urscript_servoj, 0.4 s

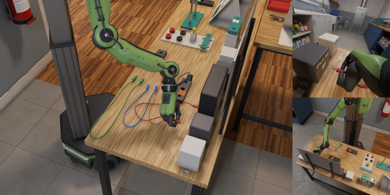R joints -6 41 66 -70 137, 307 -620 40, 29 -23 -93, -62 -78 0, 1, tips 18 34 106, 19 57 108, 7 44 64, -10 43 57. Torso joints 865. Base. Camera -10 -1417 1042, 16 69 -71, 97 -23 0
servoj([-0.1114, 0.7143, 1.1567, -1.2173, 2.3907])
rq_move(251)
set_thumb([0.018, 0.034, 0.106])
set_index([0.019, 0.057, 0.108])
set_middle([0.007, 0.044, 0.064])
set_ring([-0.010, 0.043, 0.057])
set_torso([0.865])
set_base([0.000, 0.000, 0.0000])

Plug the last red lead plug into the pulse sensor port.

servoj([-0.0587, 0.7174, 1.0648, -1.1045, 2.3995])
rq_move(253)
set_thumb([0.018, 0.036, 0.105])
set_index([0.019, 0.054, 0.106])
set_middle([0.007, 0.044, 0.065])
set_base([0.000, 0.000, 0.0001])
